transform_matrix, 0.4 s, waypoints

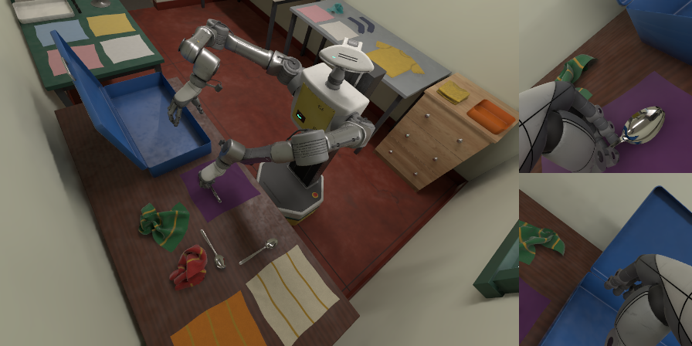R 649 -219 1044, 0 0 -100, 100 0 0, 104, tips 9 -10 133, 25 112 135, 7 113 135, -11 113 131. L 678 -19 815, -1 0 -100, -100 5 1, 2, tips 17 -41 134, 26 -59 135, 7 -59 135, -11 -47 60. Base. Camera 905 474 1776, -40 -36 -84, -81 58 14
right matrix: 0.000 1.000 -0.002 0.649 1.000 0.000 0.000 -0.219 0.000 -0.002 -1.000 1.044; gripper: 0.104; thumb: 0.009 -0.010 0.133; index: 0.025 0.112 0.135; middle: 0.007 0.113 0.135; ring: -0.011 0.113 0.131
left matrix: -0.052 -0.999 -0.007 0.678 -0.999 0.052 0.000 -0.019 0.000 0.007 -1.000 0.815; gripper: 0.002; thumb: 0.017 -0.041 0.134; index: 0.026 -0.059 0.135; middle: 0.007 -0.059 0.135; ring: -0.011 -0.047 0.060
base: 0.000 0.000 0.000

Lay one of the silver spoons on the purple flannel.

right matrix: 0.000 1.000 -0.002 0.649 1.000 0.000 -0.001 -0.218 -0.001 -0.002 -1.000 1.044
left matrix: -0.052 -0.999 -0.007 0.678 -0.999 0.052 0.000 -0.019 0.001 0.007 -1.000 0.804; gripper: 0.000; thumb: 0.015 -0.049 0.131; index: 0.024 -0.055 0.133; middle: 0.007 -0.056 0.134
